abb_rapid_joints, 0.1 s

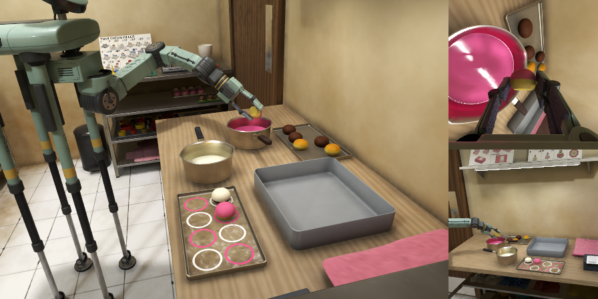R joints -63 108 85 116 -72 -49 31, 831 -37 134, 73 -22 -65, 65 -7 75, 47. Torso joints 595. Base. Camera 780 -1249 556, -5 90 -43, 100 3 -5
MoveAbsJ [-62.8,108.5,85.4,116.4,-71.7,-49.1,31.2], vmax, fine, tool0;
g_MoveTo 46.7;
Set_torso [595.1];
Set_base [0.0,0.0,0.0];

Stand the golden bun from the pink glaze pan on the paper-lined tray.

MoveAbsJ [-63.5,108.2,86.0,118.0,-67.4,-47.9,49.5], vmax, fine, tool0;
g_MoveTo 45.7;
